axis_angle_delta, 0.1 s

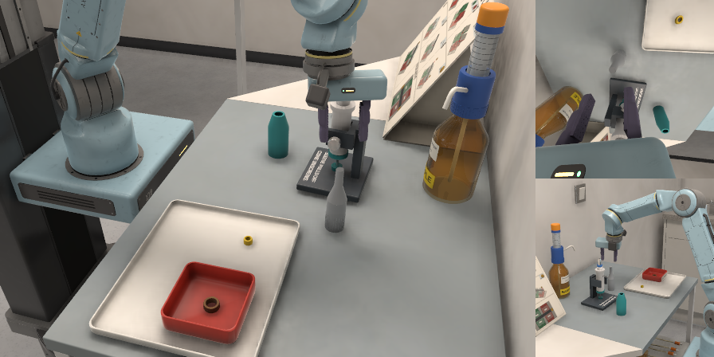R 572 -164 160, 9 -13 -99, -97 -26 -5, 44. Camera 664 -800 544, -22 78 -59, 96 28 0

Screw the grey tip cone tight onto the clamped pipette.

position: 0.2 -1.3 -1.7; rotation: 0.61 0.38 -0.70 7.5
